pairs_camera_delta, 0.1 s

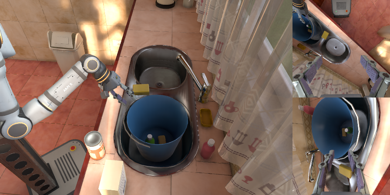R -81 6 889, 58 59 57, -82 39 42, 42. L -128 -509 846, -1 67 74, -60 -60 53, 106. Camera 1708, 0 -67 -74

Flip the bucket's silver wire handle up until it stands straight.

R: position x=-33 y=+24 z=+5 rotation rx=+4.7 ry=+10.8 rz=-1.1 | L: position x=+0 y=+0 z=+0 rotation rx=+0.0 ry=+0.1 rz=-0.1
